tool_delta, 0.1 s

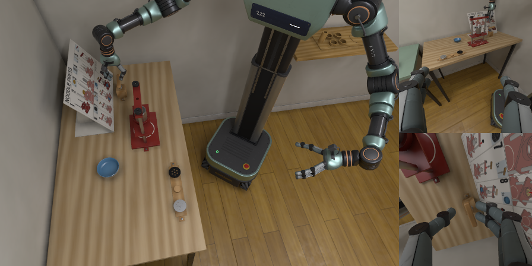R -366 959 930, 0 100 -2, -100 0 9, 36, tips 0 -27 146, 12 26 147, -12 26 147. L 436 897 467, -89 41 17, 24 11 97, 126, tips 0 75 145, 12 -74 147, -12 -74 147. Base. Camera 1152, 4 84 54, 100 -5 0

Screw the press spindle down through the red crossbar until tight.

R472508516500499483500t500500500i500501500m500499500 L500500500500500500500 B500500500
